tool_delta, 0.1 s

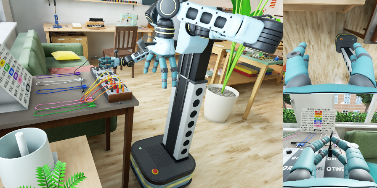R -257 430 1286, -90 -2 -44, -44 -3 90, 0, tips 19 -6 132, 19 10 132, -19 11 131, -19 -10 131. L 80 233 599, 0 100 0, -43 0 90, 112, tips 19 66 131, 19 -66 131, -19 -66 131, -19 66 131. Base. Camera 525, 4 46 89, 100 -8 0

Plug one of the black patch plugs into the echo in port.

R494500499500500500501t500524486i500466478m500469481r500530482 L500500500 B500500500
